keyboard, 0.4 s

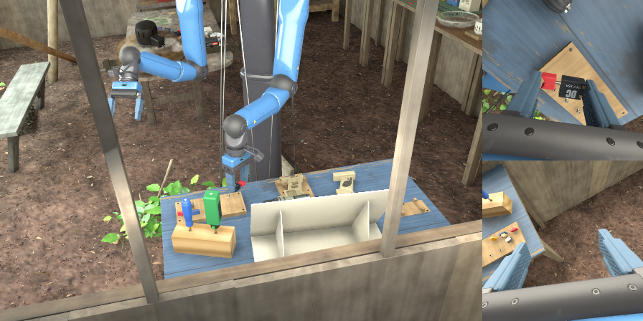R -468 727 1393, -12 72 -68, -98 0 17, 94. L -74 923 1223, -3 100 -3, -65 -4 -76, 58. Base. Camera 1854, -4 56 83, 100 7 0

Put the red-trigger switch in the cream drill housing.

L> d28 r22 w1 q28 j2 x10
